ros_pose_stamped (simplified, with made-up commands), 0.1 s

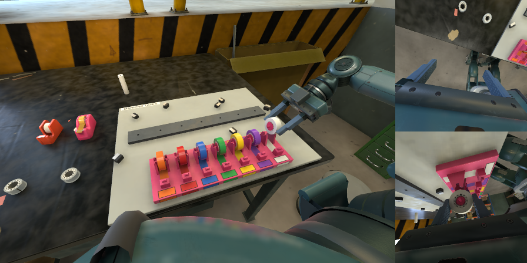R 338 -378 106, 6 71 -70, -100 8 0, 50. L 289 336 312, 0 0 -100, 0 -100 0, 110. Base. Head -22 45. Camera 105 -30 418, 66 -26 -70, -37 -93 0
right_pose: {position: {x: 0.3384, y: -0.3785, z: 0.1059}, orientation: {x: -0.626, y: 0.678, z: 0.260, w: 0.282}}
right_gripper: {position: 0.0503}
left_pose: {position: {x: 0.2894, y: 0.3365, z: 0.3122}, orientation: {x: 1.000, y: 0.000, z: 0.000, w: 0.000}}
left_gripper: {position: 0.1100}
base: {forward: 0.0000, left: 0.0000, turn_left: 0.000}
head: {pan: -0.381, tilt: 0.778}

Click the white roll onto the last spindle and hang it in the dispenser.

right_pose: {position: {x: 0.3375, y: -0.3781, z: 0.0919}, orientation: {x: -0.626, y: 0.678, z: 0.260, w: 0.282}}
right_gripper: {position: 0.0406}
left_pose: {position: {x: 0.2894, y: 0.3365, z: 0.3122}, orientation: {x: 1.000, y: 0.000, z: 0.001, w: 0.000}}
base: {forward: -0.0001, left: -0.0001, turn_left: 0.000}
